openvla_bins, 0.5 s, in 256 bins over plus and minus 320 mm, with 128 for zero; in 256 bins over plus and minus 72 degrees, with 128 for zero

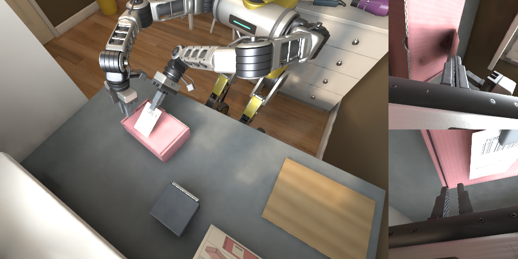R -253 -67 711, -9 62 78, 76 54 -35, 17. L -149 -83 705, -52 84 16, -38 -6 -92, 0. Base. Camera 1459, -5 -49 -87

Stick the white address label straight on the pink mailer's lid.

146 147 125 128 128 128 39 132 132 143 128 128 128 0 128 128 128
